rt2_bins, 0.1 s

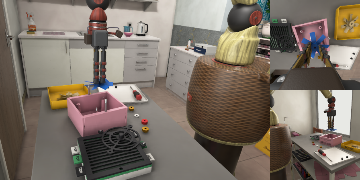R 625 131 192, 0 0 -100, 40 -92 0, 29. Camera 510 848 434, -4 -93 -37, -100 2 7

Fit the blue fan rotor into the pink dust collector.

0 128 132 120 128 128 133 207
